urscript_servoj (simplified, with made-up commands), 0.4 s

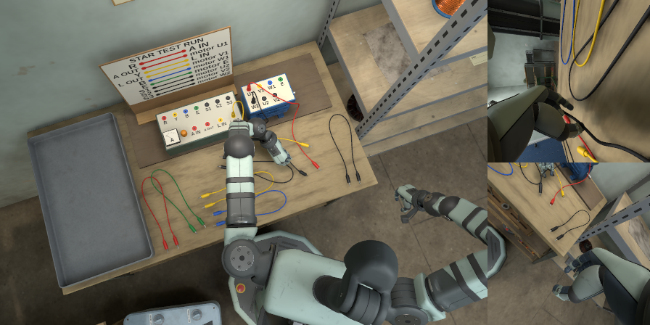R joints 143 35 5 129 16 1 -54, 383 -256 971, -29 -16 -94, 81 49 -33, 17, tips 13 19 104, 12 60 105, 6 36 62, -8 34 55. L joints 92 17 -1 66 -57 -43 -141, 478 153 851, 32 -48 -82, 84 55 0, 17, tips 13 -19 104, 13 -60 106, 5 -37 62, -9 -34 56. Torso joints 813. Base. Camera 79 207 2268, 23 6 -97, 26 -97 0
right: servoj([2.4930, 0.6086, 0.0906, 2.2443, 0.2787, 0.0098, -0.9364])
right: rq_move(201)
right: set_thumb([0.013, 0.019, 0.104])
right: set_index([0.012, 0.060, 0.105])
right: set_middle([0.006, 0.036, 0.062])
right: set_ring([-0.008, 0.034, 0.055])
left: servoj([1.6027, 0.2944, -0.0117, 1.1441, -1.0034, -0.7568, -2.4579])
left: rq_move(202)
left: set_thumb([0.013, -0.019, 0.104])
left: set_index([0.013, -0.060, 0.106])
left: set_middle([0.005, -0.037, 0.062])
left: set_ring([-0.009, -0.034, 0.056])
set_torso([0.813])
set_base([0.000, 0.000, 0.0000])

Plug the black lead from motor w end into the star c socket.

right: servoj([2.4936, 0.6089, 0.0903, 2.2452, 0.2788, 0.0104, -0.9365])
right: set_index([0.012, 0.061, 0.105])
right: set_middle([0.006, 0.036, 0.063])
right: set_ring([-0.008, 0.035, 0.055])
left: servoj([1.7336, 0.3096, -0.0912, 1.2960, -1.0233, -0.7469, -2.4955])
set_base([0.000, 0.000, -0.0006])
